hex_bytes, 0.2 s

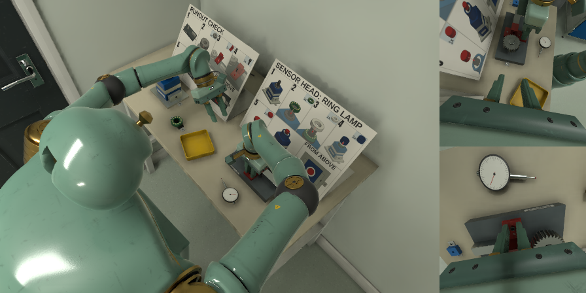R 110 930 561, 1 100 0, -65 1 76, 16. L 0 834 731, 36 82 -45, -78 0 -63, 35. Base. Camera 1827, 0 81 58, 100 0 0

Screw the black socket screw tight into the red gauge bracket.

8008008007F97FC7F2DB9800800800800800800AD6800800800
